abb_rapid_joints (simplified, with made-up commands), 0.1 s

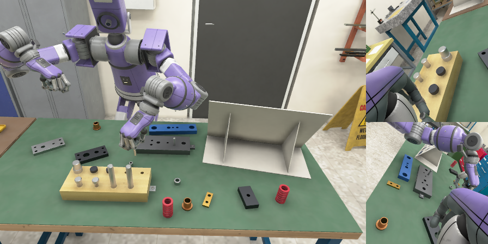R joints 110 44 -48 106 106 -91 -21, 460 -100 197, 0 0 -100, 9 100 0, 26, tips 16 18 107, 16 75 108, 6 43 75, -10 40 66. L joints 91 46 -33 88 71 -83 -9, 609 252 101, 1 0 -100, -82 57 -1, 0, tips 17 -35 106, 19 -54 108, 7 -45 63, -10 -43 56. Torso joints 353. Base. Camera 1213 513 632, -83 -13 -55, -18 98 3
T_ROB_R: MoveAbsJ [110.4,43.8,-48.2,105.6,106.1,-90.6,-21.1], v10, fine, tool0;
T_ROB_R: g_MoveTo 25.8;
T_ROB_R: Set_thumb [15.9,18.3,106.8];
T_ROB_R: Set_index [16.3,74.8,107.6];
T_ROB_R: Set_middle [6.1,43.5,74.7];
T_ROB_R: Set_ring [-10.3,40.1,66.0];
T_ROB_L: MoveAbsJ [91.1,46.1,-33.4,88.5,70.6,-83.5,-9.2], v10, fine, tool0;
T_ROB_L: g_MoveTo 0.0;
T_ROB_L: Set_thumb [17.5,-35.0,106.1];
T_ROB_L: Set_index [18.7,-54.4,108.4];
T_ROB_L: Set_middle [6.5,-44.7,62.8];
T_ROB_L: Set_ring [-10.1,-42.5,55.7];
Set_torso [353.2];
Set_base [0.0,0.0,0.0];

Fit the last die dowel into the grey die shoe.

T_ROB_R: MoveAbsJ [110.3,43.9,-48.3,105.6,106.0,-90.6,-21.2], v10, fine, tool0;
T_ROB_R: Set_thumb [15.9,18.2,106.8];
T_ROB_R: Set_index [16.1,74.9,107.6];
T_ROB_R: Set_middle [6.1,43.7,75.1];
T_ROB_R: Set_ring [-10.3,40.1,65.9];
T_ROB_L: MoveAbsJ [82.8,54.7,-28.8,102.2,74.9,-83.1,-3.8], v600, fine, tool0;
T_ROB_L: Set_thumb [19.5,-47.5,99.6];
T_ROB_L: Set_index [21.5,-41.9,99.9];
T_ROB_L: Set_middle [6.5,-44.6,63.2];
T_ROB_L: Set_ring [-10.1,-43.2,55.5];
